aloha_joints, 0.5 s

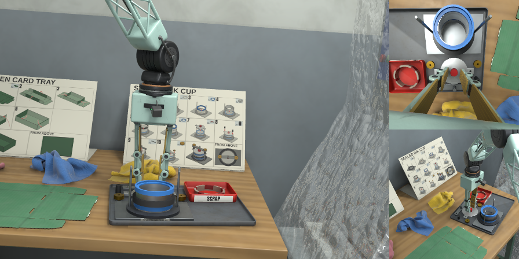R joints 35 53 83 0 44 -35, 773 -514 55, 0 0 -100, 0 100 0, 40. Torso joints 143. Camera -554 -596 451, 98 -2 -18, -1 -100 7
[0.606, 0.931, 1.449, 0.004, 0.765, -0.607, 0.23, 0.143]

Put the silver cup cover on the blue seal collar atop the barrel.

[0.606, 0.945, 1.452, 0.002, 0.746, -0.602, 0.23, 0.143]
